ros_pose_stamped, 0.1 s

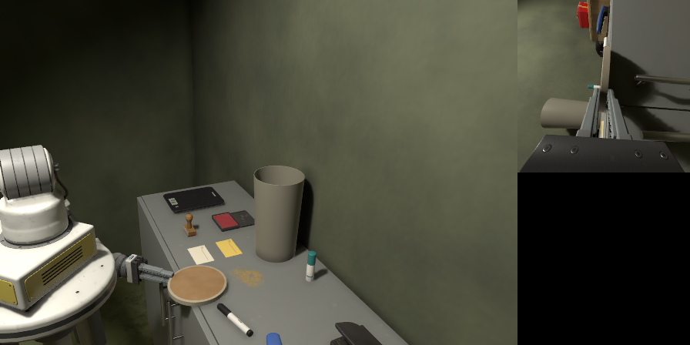R 292 -167 10, 2 -100 -1, 0 1 -100, 13. Camera -599 -723 783, 88 28 -38, 32 -95 3
pose: {position: {x: 0.2919, y: -0.1675, z: 0.0099}, orientation: {x: -0.008, y: 0.711, z: -0.704, w: 0.007}}
gripper: {position: 0.0131}

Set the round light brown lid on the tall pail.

pose: {position: {x: 0.3003, y: -0.1727, z: 0.0368}, orientation: {x: -0.008, y: 0.710, z: -0.704, w: 0.007}}
gripper: {position: 0.0000}
